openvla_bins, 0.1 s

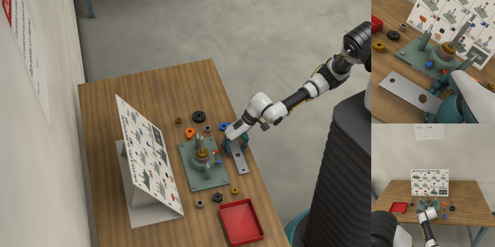R 199 106 1969, 8 76 64, -97 21 -12, 36, tips 15 21 124, 23 72 125, 6 71 125, -10 43 56, -22 42 51. Base. Camera 1562, -5 -67 -74

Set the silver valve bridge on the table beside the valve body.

128 127 127 128 128 128 108 128 126 128 128 130 128 128 130 128 128 128 128 128 128 128 128 128 128
